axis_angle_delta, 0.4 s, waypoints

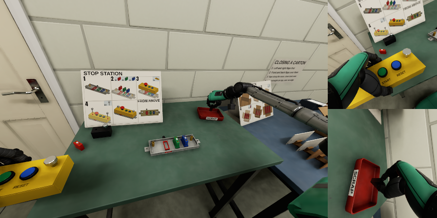R 596 -554 958, 30 -40 -87, 80 60 0, 0, tips 15 37 124, 16 59 126, 7 45 63, -10 43 56, -22 42 51. L 383 233 1012, -6 -30 -95, -99 16 1, 68, tips 16 -5 125, 21 -88 125, 4 -88 125, -12 -87 122, -29 -91 108. Base. Camera 152 -33 1298, 78 -33 -53, -36 -93 5

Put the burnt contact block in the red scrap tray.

right position: 0.1 -0.1 -2.3; thumb: 0.6 3.7 -2.0; index: 0.8 -3.9 -2.4; middle: 0.0 -0.1 0.1; ring: 0.0 0.0 0.0; little: 0.0 0.0 0.0
left position: -0.1 0.0 0.1; gripper: 5.3; thumb: -0.1 -2.9 -0.3; index: -0.1 1.8 -0.1; middle: 0.0 0.6 0.0; ring: 0.0 0.4 0.0; little: 0.1 0.1 0.0
base: 0.0 0.0 0.0
